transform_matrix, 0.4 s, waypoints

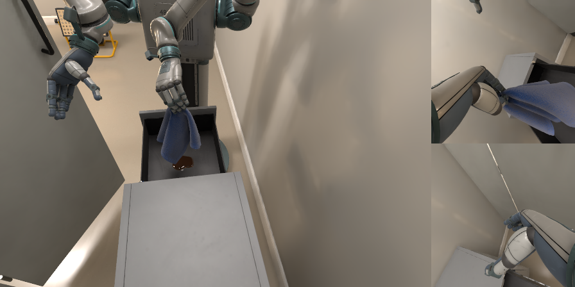R 553 -181 1029, 76 42 -50, 28 -90 -32, 93, tips 15 -10 122, 21 103 119, 4 105 123, -13 105 119, -28 101 98. L 435 34 930, 28 39 -88, -95 21 -21, 0, tips 15 -47 118, 18 -62 122, 3 -57 122, -12 -54 120, -27 -56 107. Camera 955 150 1419, -62 1 -78, -4 100 5
right matrix: 0.587 0.284 0.758 0.553 -0.103 -0.903 0.418 -0.181 0.803 -0.323 -0.501 1.029; gripper: 0.093; thumb: 0.015 -0.010 0.122; index: 0.021 0.103 0.119; middle: 0.004 0.105 0.123; ring: -0.013 0.105 0.119; little: -0.028 0.101 0.098
left matrix: -0.105 -0.954 0.280 0.435 -0.896 0.213 0.389 0.034 -0.431 -0.211 -0.878 0.930; gripper: 0.000; thumb: 0.015 -0.047 0.118; index: 0.018 -0.062 0.122; middle: 0.003 -0.057 0.122; ring: -0.012 -0.054 0.120; little: -0.027 -0.056 0.107

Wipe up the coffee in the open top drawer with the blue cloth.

left matrix: -0.064 -0.972 0.224 0.436 -0.930 0.140 0.339 0.034 -0.361 -0.187 -0.914 0.898; thumb: 0.020 -0.070 0.104; index: 0.020 -0.040 0.115; middle: 0.004 -0.048 0.118
